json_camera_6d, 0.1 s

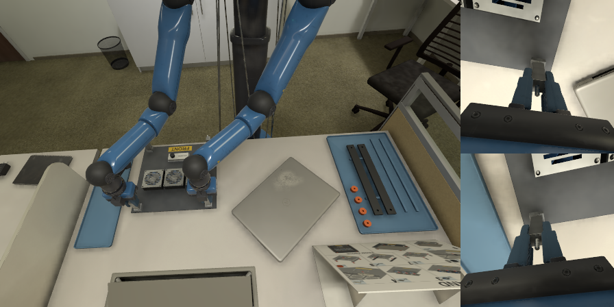R -368 184 844, 6 55 83, 100 -6 -3, 19. L -88 167 838, 6 57 82, 100 -6 -3, 19. Base. Camera 1598, -6 -56 -83
{"right": {"position": [-0.368, 0.184, 0.844], "rotation": [-0.039, -0.829, 0.557, 0.998, -0.065, -0.027], "gripper": 0.019}, "left": {"position": [-0.088, 0.167, 0.838], "rotation": [-0.035, -0.821, 0.569, 0.997, -0.064, -0.031], "gripper": 0.019}, "base": [0.000, 0.000, 0.000]}

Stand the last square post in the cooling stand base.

{"right": {"position": [-0.368, 0.187, 0.852], "rotation": [-0.039, -0.829, 0.558, 0.998, -0.064, -0.026], "gripper": 0.000}, "left": {"position": [-0.088, 0.171, 0.844], "rotation": [-0.035, -0.822, 0.569, 0.997, -0.064, -0.032], "gripper": 0.000}, "base": [0.000, 0.000, 0.000]}
